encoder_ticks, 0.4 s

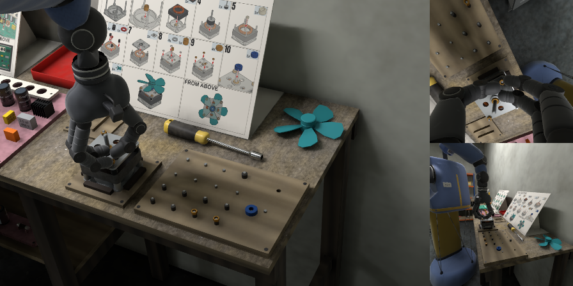R joints 118 22 -117 121 -64 14 -20, 619 -35 67, -1 -1 -100, -90 -44 1, 0, tips 0 -12 159, 15 13 161, -15 5 157. Torso joints 575. Camera 787 -917 766, 2 79 -62, 99 -9 -7
3391,2304,712,3424,1322,2212,1815,0,0,-12,159,15,13,161,-15,5,157,575

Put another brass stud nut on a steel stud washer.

3365,2313,743,3413,1287,2207,2268,0,0,-6,155,15,2,156,-15,4,157,574
